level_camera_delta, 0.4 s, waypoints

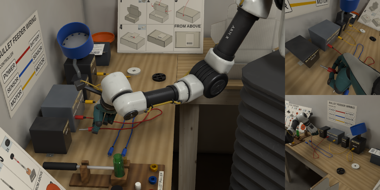R -184 737 957, -33 91 -25, -11 23 97, 3, tips 18 34 106, 18 58 107, 7 45 63, -10 43 56, -22 42 51. Base. Camera 809, -2 53 85, 100 4 0

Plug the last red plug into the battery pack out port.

R482534501497523500498t500504498i501495498m500500500r499500500l501499500 B500500500
